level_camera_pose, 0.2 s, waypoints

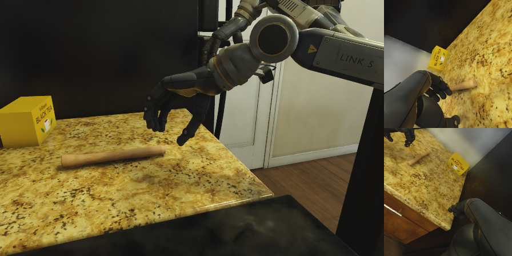R 102 114 813, 0 100 0, -95 0 -31, 96, tips 15 -12 123, 21 106 124, 4 106 125, -13 107 122, -28 104 102. L -38 188 459, -40 90 -18, 75 21 -63, 40, tips 15 -19 124, 21 -74 125, 4 -74 125, -12 -75 122, -28 -77 109. Camera 267, 0 37 93, 100 -1 0
R525529453500600500405500469096t500500500i500500500m500500500r500500500l500500500 L490547365460590482575521437040t500500500i500500500m500500500r500500500l500500500

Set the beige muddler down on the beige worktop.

L483548367452586483564521426040l500499500
